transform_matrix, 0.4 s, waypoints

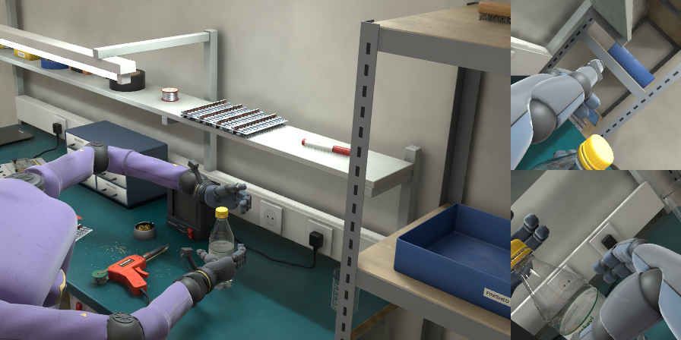R 611 242 116, -12 99 -7, 99 12 0, 83, tips 17 -11 104, 26 92 107, 7 92 107. L 626 286 219, 1 -100 -6, -100 -1 0, 0, tips 59 -82 67, 26 -78 102, 7 -78 102. Camera 637 -1267 937, 3 93 -37, 100 -3 3
right matrix: -0.009 0.993 -0.116 0.611 0.072 0.117 0.991 0.242 0.997 0.000 -0.073 0.116; gripper: 0.083; thumb: 0.017 -0.011 0.104; index: 0.026 0.092 0.107; middle: 0.007 0.092 0.107
left matrix: 0.004 -1.000 0.010 0.626 -0.058 -0.010 -0.998 0.286 0.998 0.004 -0.058 0.219; gripper: 0.000; thumb: 0.059 -0.082 0.067; index: 0.026 -0.078 0.102; middle: 0.007 -0.078 0.102

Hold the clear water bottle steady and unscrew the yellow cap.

right matrix: -0.008 0.994 -0.113 0.606 0.073 0.114 0.991 0.304 0.997 0.000 -0.073 0.110
left matrix: 0.006 -0.998 -0.061 0.624 -0.062 0.061 -0.996 0.227 0.998 0.010 -0.061 0.215; thumb: 0.059 -0.082 0.068; index: 0.026 -0.079 0.102; middle: 0.007 -0.079 0.102
